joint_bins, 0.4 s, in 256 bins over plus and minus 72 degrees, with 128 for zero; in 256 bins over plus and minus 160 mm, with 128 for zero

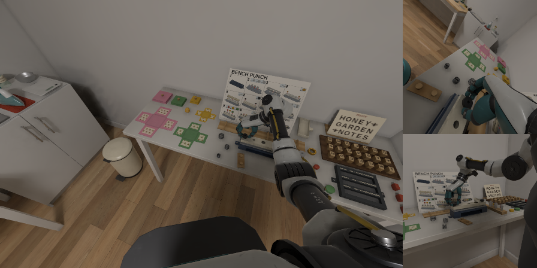R joints 36 23 65 54 -90 -71, 540 -327 882, 1 0 -100, 43 90 0, 25, tips 15 26 124, 24 66 125, 6 66 125, -10 40 66, -21 39 60. Torso joints 419. Base. Camera 71 -18 1517, 63 -10 -77, -17 -99 0

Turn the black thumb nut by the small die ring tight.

128 128 128 128 128 128 21 129 131 127 128 126 128 128 124 128 128 128 128 128 128 128 128 128 128 128
